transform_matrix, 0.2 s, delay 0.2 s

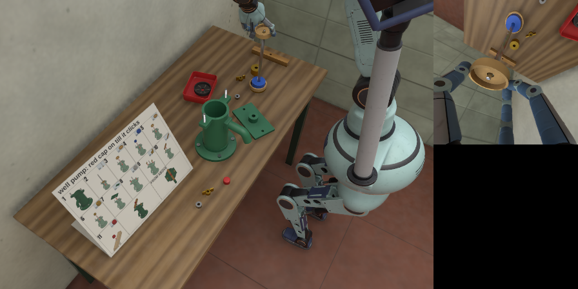R 445 -102 1021, 2 -48 -87, 100 2 1, 44, tips 0 -72 146, 5 7 147, -7 7 147. Base. Camera -79 982 1897, 32 -50 -80, -84 -54 0
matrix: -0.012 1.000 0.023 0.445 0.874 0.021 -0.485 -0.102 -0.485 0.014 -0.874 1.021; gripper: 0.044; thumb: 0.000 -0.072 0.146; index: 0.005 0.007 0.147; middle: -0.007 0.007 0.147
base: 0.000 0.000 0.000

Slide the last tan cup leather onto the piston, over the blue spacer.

matrix: -0.012 1.000 0.023 0.445 0.875 0.022 -0.484 -0.102 -0.484 0.014 -0.875 1.005; gripper: 0.029; thumb: 0.002 -0.061 0.148; index: -0.007 -0.001 0.140; middle: 0.006 0.000 0.139
